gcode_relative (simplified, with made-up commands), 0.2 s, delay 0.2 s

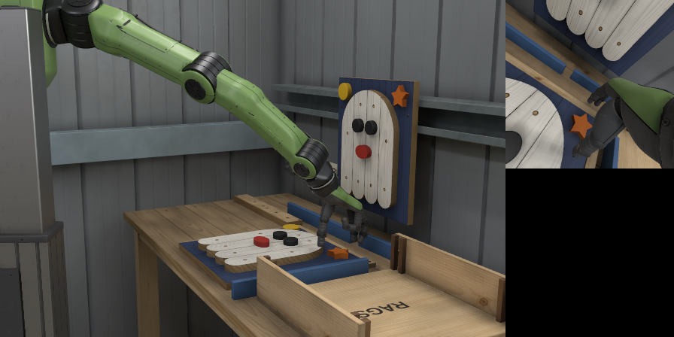R -28 -763 59, -2 5 -100, 45 -89 -5, 86, tips 15 -3 125, 24 97 127, 6 100 125, -10 40 66. Base. Camera -1381 -568 486, 98 0 -19, 0 -100 0

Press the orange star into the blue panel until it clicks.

G91 G1 X0.2 Y-0.1 Z-9.2 A-1.6 B0.0 C0.0 S51.4
M100 (thumb) -0.9 7.3 0.0
M100 (index) -0.2 -9.3 0.1
M100 (middle) 0.0 -7.5 0.1
